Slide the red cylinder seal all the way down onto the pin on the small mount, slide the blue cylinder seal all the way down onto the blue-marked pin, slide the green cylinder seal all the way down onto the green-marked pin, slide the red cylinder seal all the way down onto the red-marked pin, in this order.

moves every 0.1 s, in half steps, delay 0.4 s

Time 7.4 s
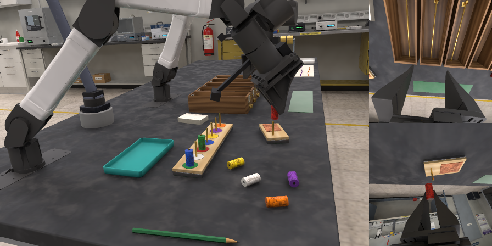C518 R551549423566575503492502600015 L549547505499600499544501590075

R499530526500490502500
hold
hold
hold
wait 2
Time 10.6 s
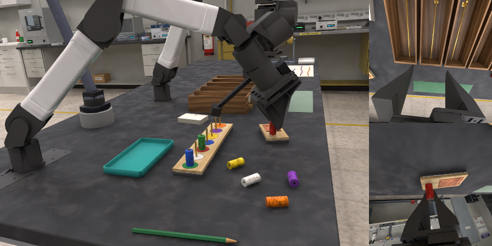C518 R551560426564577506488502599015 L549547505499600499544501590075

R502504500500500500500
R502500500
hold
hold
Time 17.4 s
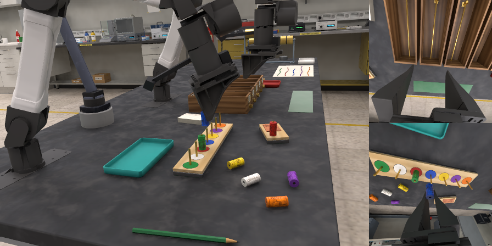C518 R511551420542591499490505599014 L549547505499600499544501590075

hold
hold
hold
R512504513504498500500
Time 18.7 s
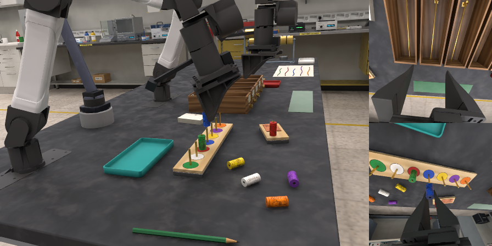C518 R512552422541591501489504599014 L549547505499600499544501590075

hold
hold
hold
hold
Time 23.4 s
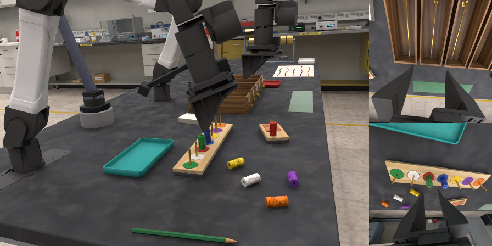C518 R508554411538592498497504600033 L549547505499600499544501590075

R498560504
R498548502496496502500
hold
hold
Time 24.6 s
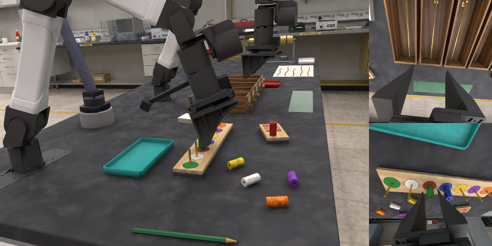C518 R508562411538593498496504600021 L549547505499600499544501590075

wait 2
R498480500498498500500
R500444500500500496500
R500416502
R497394494499502494500
R489396459499512490500
R476414416500524486500
R465444387498536486500
R457474366499544488500
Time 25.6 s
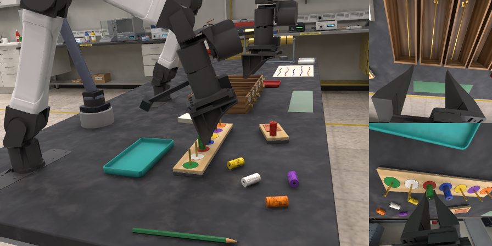C518 R508561411538593497496504600015 L549547505499600499544501590075

R451512385500540500500
R457540420501530508500
R473540455
hold
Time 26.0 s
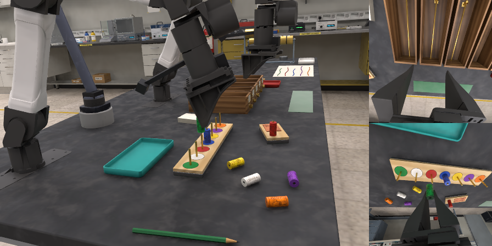C518 R508549406542591495502504600015 L549547505499600499544501590075

hold
hold
hold
hold
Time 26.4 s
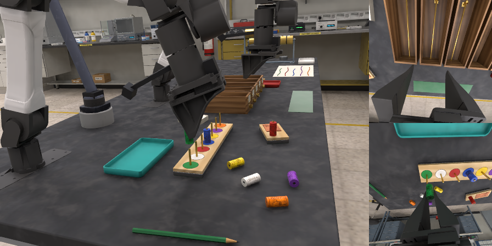C518 R501551391539591489518504598015 L549547505499600499544501590075

hold
hold
hold
R500506498503500508500
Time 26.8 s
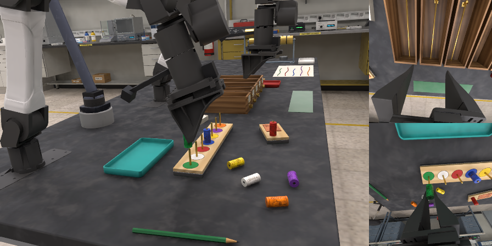C518 R500552391539591488519504598015 L549547505499600499544501590075

R500504500506498515500
R502504500509496523500
R506502499511496527500
R506502497511496525500
R500506498509498523500
R492510499
hold
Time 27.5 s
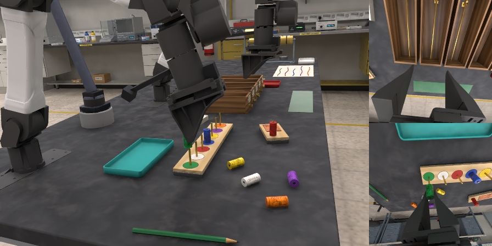C518 R501553391536593489518504598015 L549547505499600499544501590075

hold
hold
hold
hold
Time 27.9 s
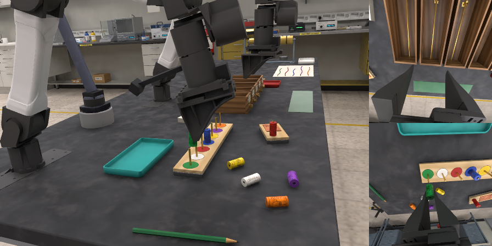C518 R503553390529595492517503598015 L549547505499600499544501590075

hold
hold
hold
R511504493498500500500
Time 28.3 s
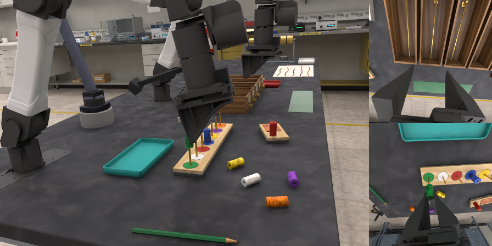C518 R501553391526596493517503598015 L549547505499600499544501590075

R515508488496502498500
R517510488
R515512488
R515512490
R513512490
R507518493498500502500
R502524498501500506500
R500530498501500508500
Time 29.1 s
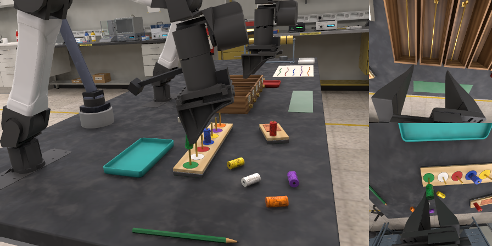C518 R501554390525597493517503598015 L549547505499600499544501590075

R498532498501500510500
hold
hold
hold
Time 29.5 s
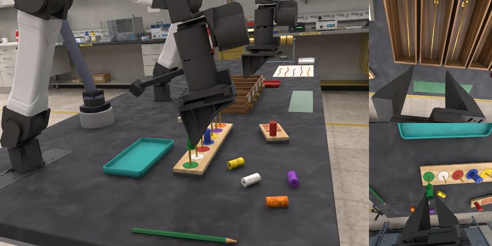C518 R502555390526596492518503598015 L549547505499600499544501590075

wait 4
R494522497
R489514495499500508500
hold
hold
hold
R489518495499500510500
R492522497
R494528499501500510500
R494532499501500512500
R494536499
hold
hold
R494536499501500512500
hold
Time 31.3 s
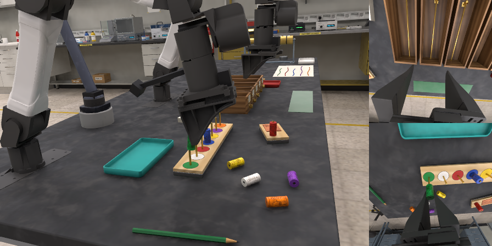C518 R502555390525596492517503598015 L549547505499600499544501590075

hold
hold
hold
R490524497
R485516496499500510500
hold
hold
hold
R486520498
R488524499
R490530501501500512500
R490534501
R490538499502500514500
R490538499
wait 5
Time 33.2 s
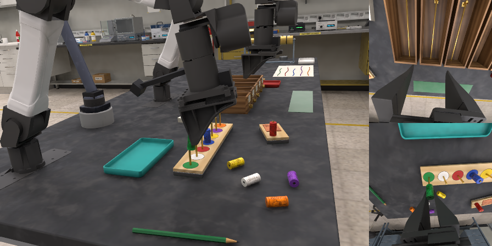C518 R502555390524597493517503598015 L549547505499600499544501590075

hold
hold
R488526497499500512500
R484518498
R484516498
hold
R484518498
R484520498
R488526497
R490530499501500512500
R490536499
R490538499502500514500
R490540499
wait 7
R486528500501500512500
R484518502
hold
R484518502
hold
R484520500
R488526499
R490530499
R490534499
R490538499502500514500
hold
R490538499
hold
hold
hold
hold
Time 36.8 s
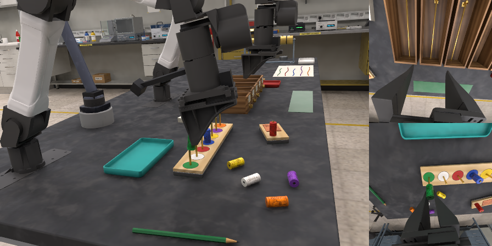C518 R502555390524597493517503598015 L549547505499600499544501590075

hold
hold
hold
R486526500501500512500
R484518502
R482516502
hold
R482518502
R484520500
R486526500
R490530499
R490534499
R490538499502500514500
hold
R490538499
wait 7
R486526500501500512500
R484518500
R484516500
hold
R484518500
R484520502
R488524499
R490530499
R492534499
R492538499502500514500
hold
hold
hold
hold
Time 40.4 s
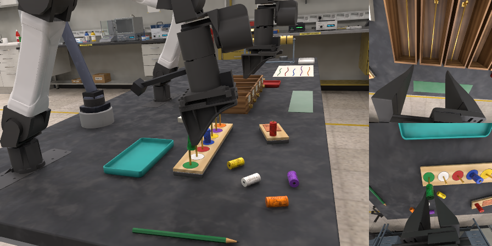C518 R502555390523597493517503598015 L549547505499600499544501590075

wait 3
R486526500
R484518500
R482516500
hold
R482518500
R484520502
R486526500
R490530499
R492534499
R492538499
R490538499502500514500
hold
R490538499
hold
R492534499501500512500
R496512498501500506500
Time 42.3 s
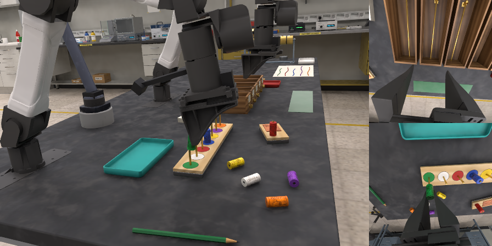C518 R502555390522597493517503598015 L549547505499600499544501590075

R502490498500500500500
R506472497500500496500
R508460497497500490500
R508460503496500482500
R509462507493500473500
R505466507490502465500
R499474508490502461500
R499484506490502467500
R505494506493502471500
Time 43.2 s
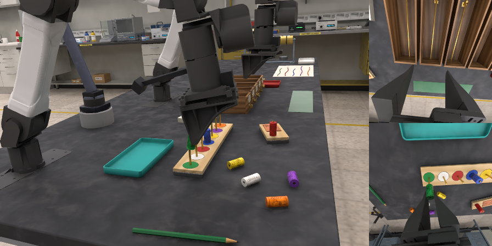C518 R502554390522597493517503598015 L549547505499600499544501590075

hold
R512494501
hold
hold
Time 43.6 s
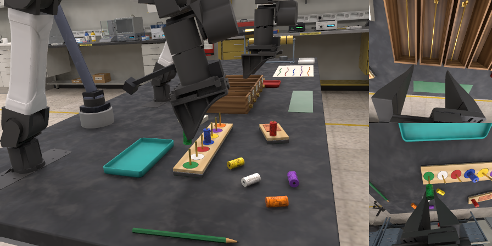C518 R500551391533594490518504598015 L549547505499600499544501590075

hold
hold
R502490502497500494500
hold
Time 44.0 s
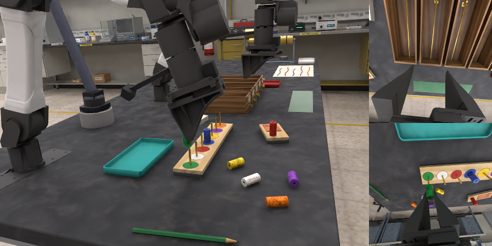C518 R500552392538592489518504598015 L549547505499600499544501590075

hold
R500502498496502500500
R499512494496502504500
R499516494
R500516496
R500518496499502506500
R500520498
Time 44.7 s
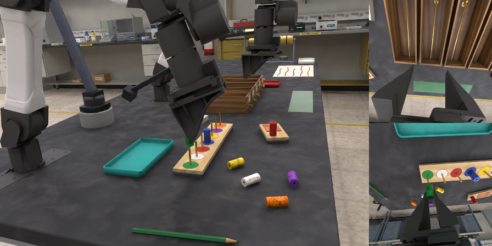C518 R501551391540591489518504598015 L549547505499600499544501590075

R500524500501502508500
R500528502501500508500
R498528502501500510500
R496528502501500510500
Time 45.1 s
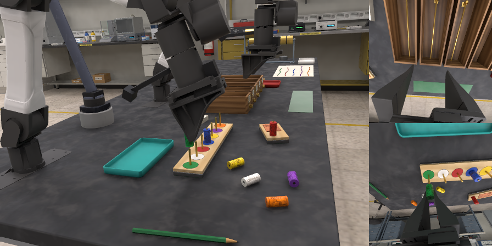C518 R501552391539591488519505598015 L549547505499600499544501590075

hold
hold
hold
hold
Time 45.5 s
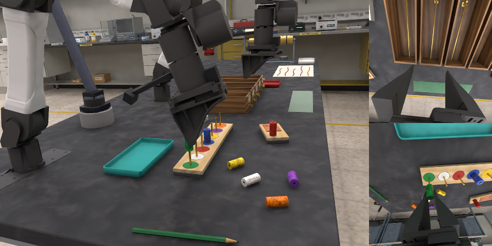C518 R501554391537592488519505598015 L549547505499600499544501590075

R498518498502500504500
R501524494504500502500
R501534494
R502542496
R502548498
R502552498
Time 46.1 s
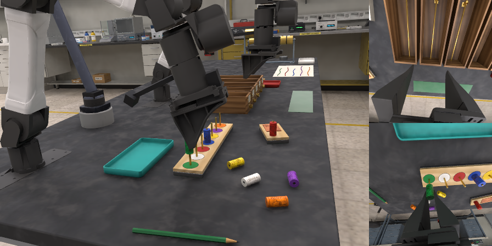C518 R501556391536593489519505598015 L549547505499600499544501590075

R500554498
R498552498
R496544498
hold
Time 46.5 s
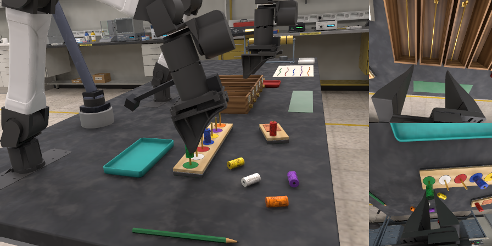C518 R501559391535593489519504598015 L549547505499600499544501590075

R498528498
hold
R498526498502498502519
R500516500
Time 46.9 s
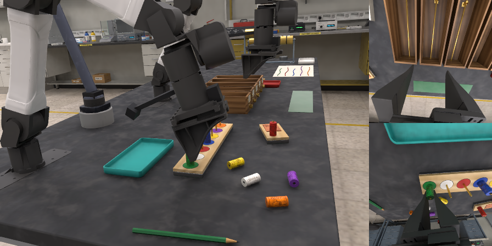C518 R501562391536593489519504598015 L549547505499600499544501590075

R500504500500500500500
R502498500
hold
hold
hold
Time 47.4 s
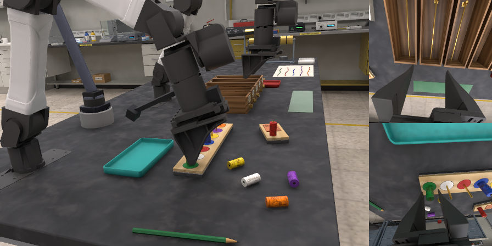C518 R501563391536593490519504598034 L549547505499600499544501590075

hold
R502476500500500498500
R504452500500500496500
R502428500
R508406503499500494500
R540410518499494490500
R575426536499486488500
R611450554498480484500
R639474573498474480500
R651500588498472480500
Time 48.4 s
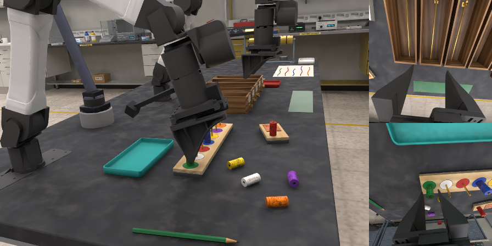C518 R501560391535593490518504598034 L549547505499600499544501590075

R652514595498472480500
R651508604499472476500
R653496607499472470500
R647490610500474468500
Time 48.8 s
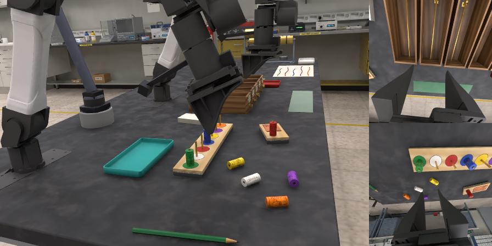C518 R513548395545589490513504599034 L549547505499600499544501590075

R633492610501474470500
R614502602501478476500
R593512592502480480500
R569522573
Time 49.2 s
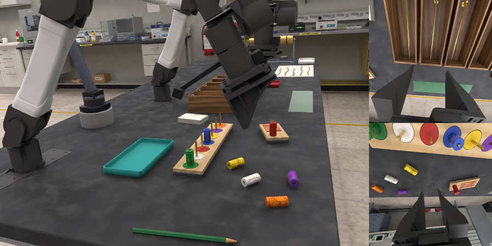C518 R531551407552586496502504600034 L549547505499600499544501590075

R549528555501488492500
hold
R525516521
hold
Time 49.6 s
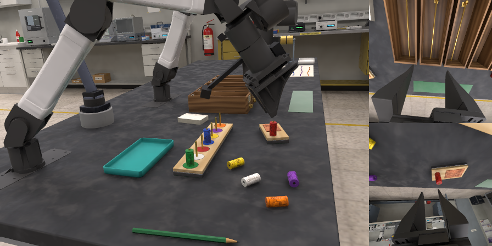C518 R546549421562579502492504600034 L549547505499600499544501590075

hold
hold
hold
hold
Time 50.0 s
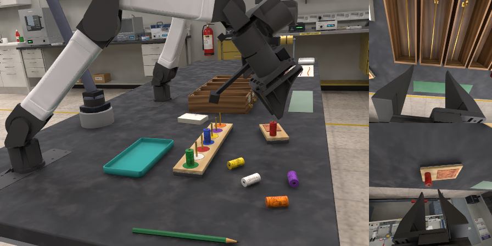C518 R550552427563578504488504599034 L549547505499600499544501590075

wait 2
R510532499502498500500
R507560491502500502500
R503578490504502504500
R497592490505502506500
R491586493505502507500
R495564493
hold
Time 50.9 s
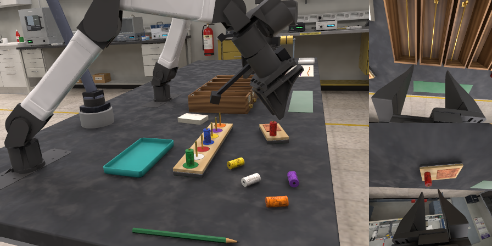C518 R551552427564577504489504599034 L549547505499600499544501590075

hold
hold
R504522498502502502474
hold
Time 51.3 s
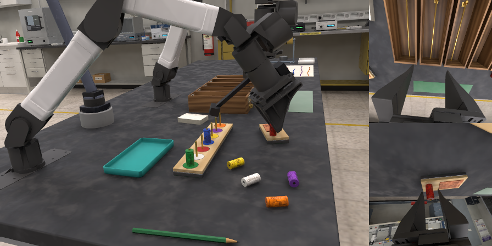C518 R550561426562578505489503599034 L549547505499600499544501590075

R500524498
hold
hold
hold
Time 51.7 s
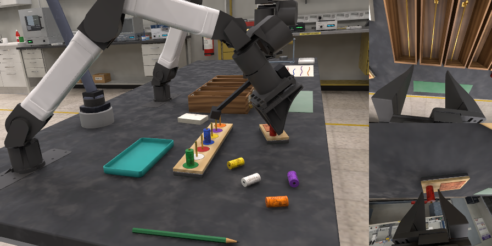C518 R551561426563578505489503599034 L549547505499600499544501590075

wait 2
R500474498502502500500
R502428500502502496500
R502390498501502494500
R497362492499504492500
R471370475499506490500
R433400455499510492500
R386430436499512494500
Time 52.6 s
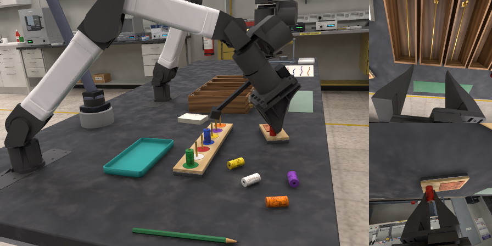C518 R550561426563578505489502599015 L549547505499600499544501590075

R350466422500516496500
R338494420499516494500
R343506429501516490500
R361508445500512486500
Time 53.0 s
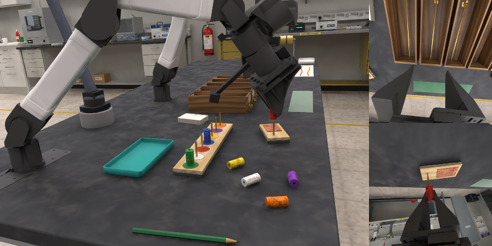C518 R550549425565576505490503599015 L549547505499600499544501590075

R385502459500510482500
R420500471500508482500
R449502478500506484500
R474500485
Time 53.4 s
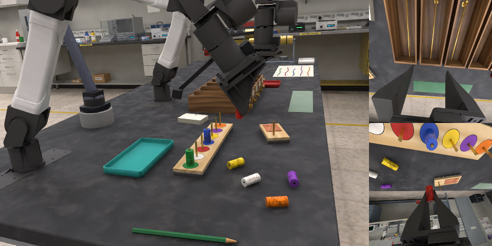C518 R527547415562579500496503600015 L549547505499600499544501590075

hold
hold
hold
hold
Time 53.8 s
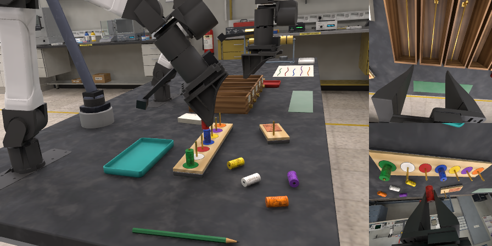C518 R510550411564577498499503600015 L549547505499600499544501590075

hold
hold
hold
hold
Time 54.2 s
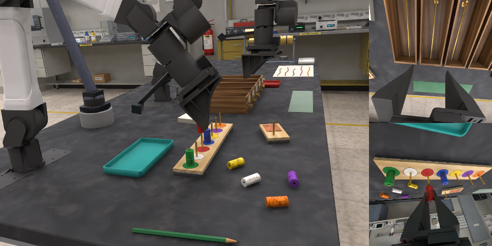C518 R508551411565576498500503600015 L549547505499600499544501590075

R500502500502500500500
R500512504502498504500
R501516506
hold
R500518504503498506500
R500520504
R500524502501500506500
R498526500501500508500
R496530498501500510500
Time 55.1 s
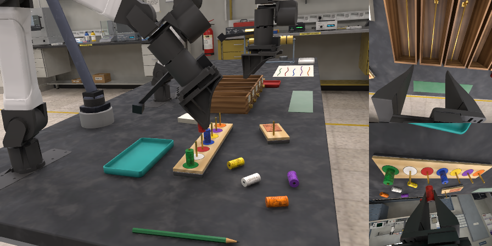C518 R509551411565576498499503600015 L549547505499600499544501590075

R492532499499500512500
R490530499
hold
hold
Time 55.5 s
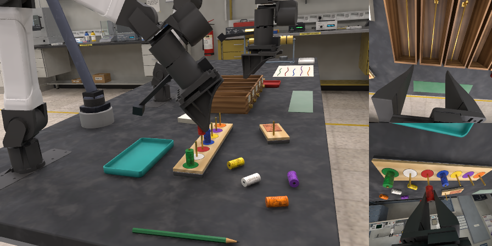C518 R509553411564577499499503600015 L549547505499600499544501590075

R492516499501500508500
hold
hold
R496520496498500504500
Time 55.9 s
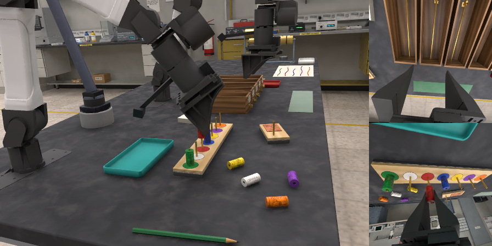C518 R508555411562578499499502600015 L549547505499600499544501590075

R499524494496500500500
R501532492
R501542492
R501548494
R499552494
R497552494496500502500
R495552493
R495544493496500504500
hold
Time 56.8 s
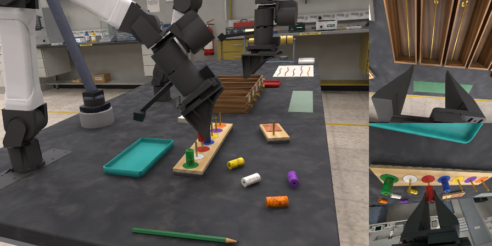C518 R508557411562578498499503600015 L549547505499600499544501590075

hold
R497516494498500502519
R502504496500500500500
R502502498
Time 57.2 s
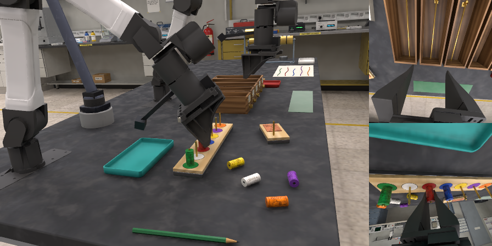C518 R508562411562578498499503600015 L549547505499600499544501590075

hold
hold
hold
hold
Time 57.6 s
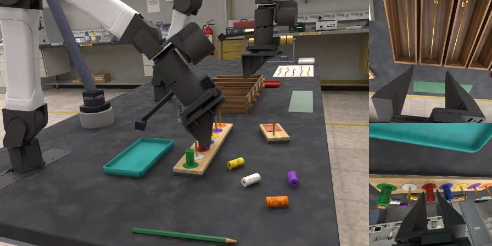C518 R509562411562578498499503600034 L549547505499600499544501590075

R504478498500500498500
R506456497500500496500
R504432498
R500408498
R490382497
R473372495
R447396496500500500500
R427428494499500508500
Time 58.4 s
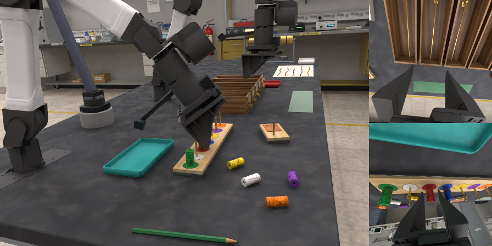C518 R508561411561579498499503600034 L549547505499600499544501590075

R425454494499500510500
R435472493
R453482495
hold
